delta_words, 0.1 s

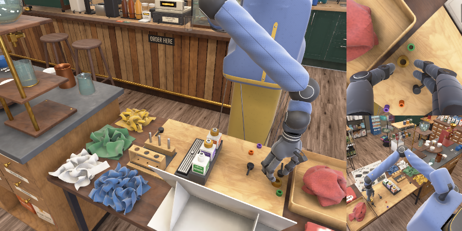R 410 727 665, -1 100 0, -96 -1 -27, 46, tips 0 -34 176, 15 33 178, -15 34 178. Base. Camera 803, -1 56 83, 100 1 0

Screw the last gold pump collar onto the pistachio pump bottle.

R right 2 down 1 ccw 2 open 1t500500500i500500500m500500500
